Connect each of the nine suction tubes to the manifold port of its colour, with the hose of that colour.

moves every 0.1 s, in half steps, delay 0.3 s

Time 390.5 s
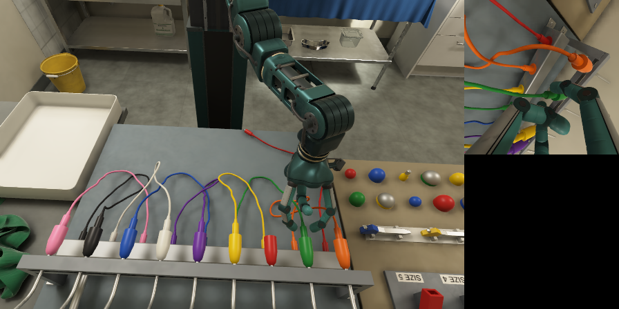C552 R540635305498578438497438422035t500530606i521512652m479512652e514576388

R489476581504560497500
R487490582504566497500
R486504580504568499500
R487514582504568497500
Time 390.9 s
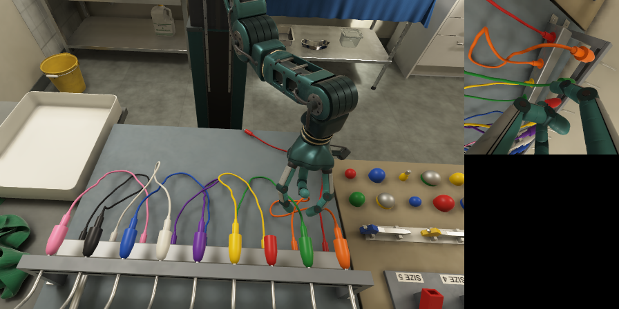C552 R538630315486579440481439423035t500529606i521512652m479512652e514583395

R485520584503568495500
R483526584503566495500
R483528586503566495500
R484530588503568495500
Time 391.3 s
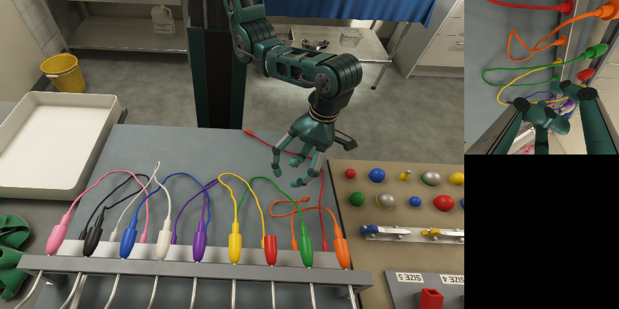C552 R535630334461581456445441441035t500530606i521512652m479512652e515589404

R481532587503568495500
R481534587503568493500
R479534587501568494500
R478534589501568494500
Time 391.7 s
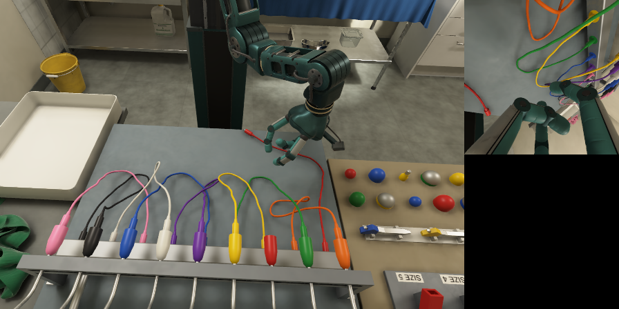C552 R531636354448583481421445475035t500529606i521512652m479512652e512595413

R476534590499566494500
R476536590499566494500
R477538588499566494500
R479540575499556496500
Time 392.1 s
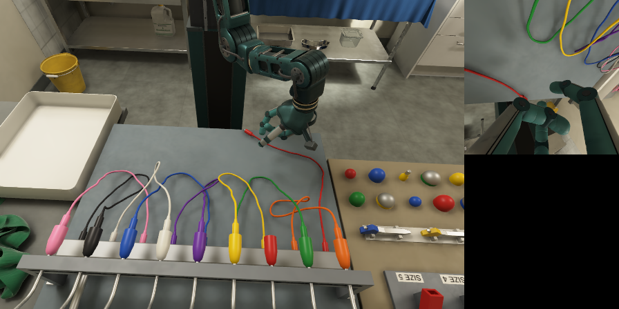C552 R527644374450586509416449517035t500529606i521512652m479512652e504601424

R484540558498542498500
R491524530498522498500
R498508509500508500500
hold
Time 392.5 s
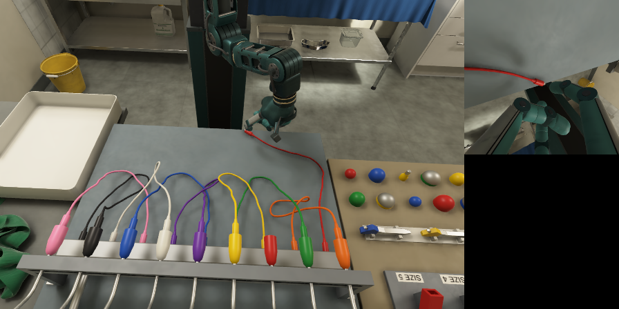C552 R522652393463588530431452554035t500529606i521512652m479512652e494605439

hold
R500514500505494503500
R500528500507490507500
R502542498508490509500
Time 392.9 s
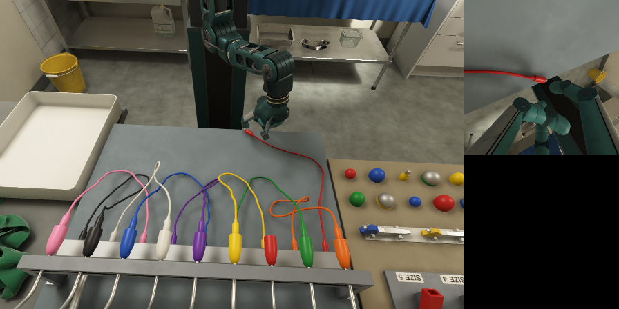C552 R521656397466588533437453562035t500529606i521512652m479512652e492605442

R503550495505492507500
R502540498503496504500
R502522500
R500508500500500500500
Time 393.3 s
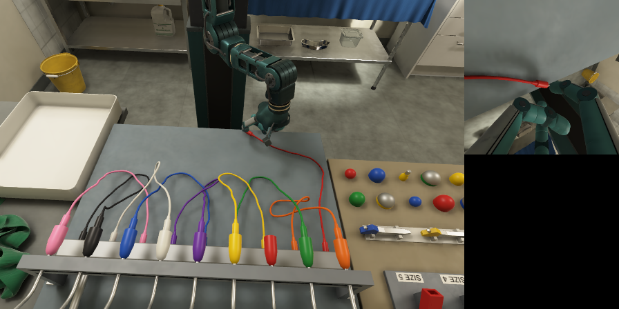C552 R521661397461585535436448556035t500530606i521512652m479512652e494605440

hold
hold
hold
Ri486492498m514492499
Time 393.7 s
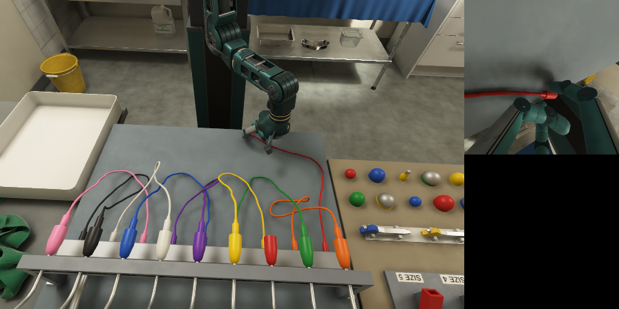C552 R521667396458584535436445554035t500529606i521512652m479512652e495605439

Ri479488489m521488490
Ri479488488m521488488
Ri479488485m521488485
Ri479488485m521488485
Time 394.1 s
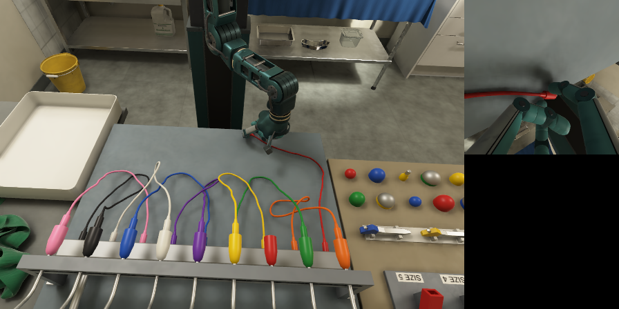C552 R521667396458584535436445554027t500530606i515509652m484509652e495605439

Ri479488484m521488484
hold
Rm521488485
hold
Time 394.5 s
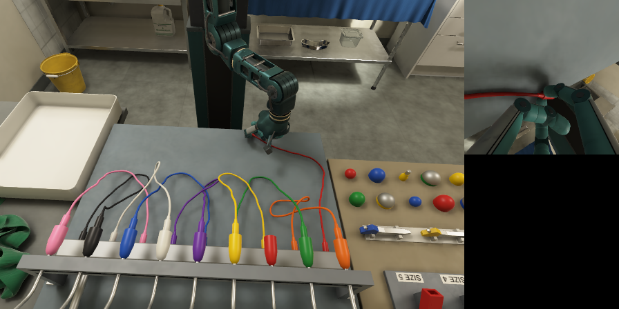C552 R521667396458584535436445554021t500529606i511506649m488507650e495605439

hold
R497476494500496502500
R495448485501488508500
R486430460501472518500
R479420441501454528500
R476420435497444529500
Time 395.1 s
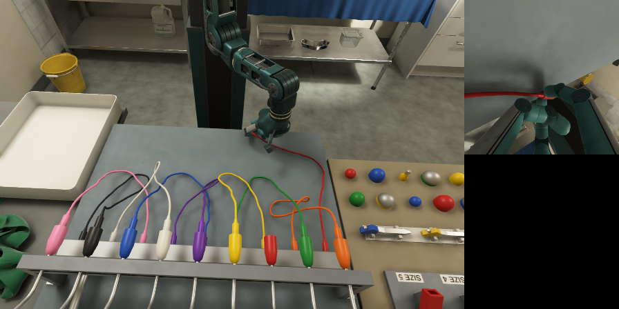C552 R521663396456583534435444552021t500529606i511506649m488507650e495605438

R477424439495438525500
R477434451496436521500
R479444461497434515500
R484460468498434511500
